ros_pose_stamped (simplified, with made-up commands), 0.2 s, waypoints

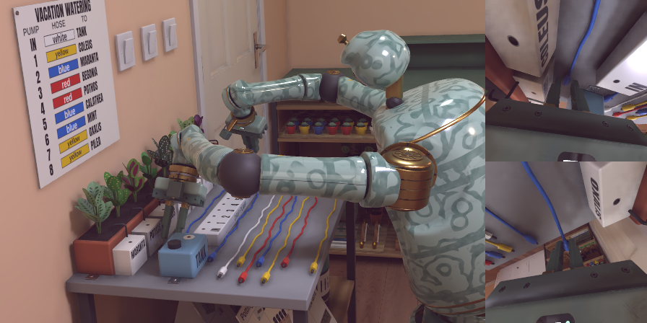R 630 -387 62, -2 -51 -86, 97 -23 11, 12. L 666 214 33, 11 50 -86, -99 1 -12, 19. Base. Camera 106 1557 632, 26 -92 -29, -96 -26 -6
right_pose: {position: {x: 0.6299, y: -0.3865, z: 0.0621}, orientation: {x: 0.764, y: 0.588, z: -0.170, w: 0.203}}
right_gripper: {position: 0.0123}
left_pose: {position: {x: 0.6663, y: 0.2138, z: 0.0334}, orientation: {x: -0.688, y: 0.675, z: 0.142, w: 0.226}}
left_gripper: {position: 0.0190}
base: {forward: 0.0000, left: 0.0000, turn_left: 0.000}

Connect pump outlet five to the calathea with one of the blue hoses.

right_pose: {position: {x: 0.6299, y: -0.3864, z: 0.0619}, orientation: {x: 0.764, y: 0.588, z: -0.171, w: 0.205}}
right_gripper: {position: 0.0003}
left_pose: {position: {x: 0.6654, y: 0.2228, z: 0.0225}, orientation: {x: -0.685, y: 0.678, z: 0.141, w: 0.227}}
base: {forward: 0.0001, left: 0.0000, turn_left: 0.000}
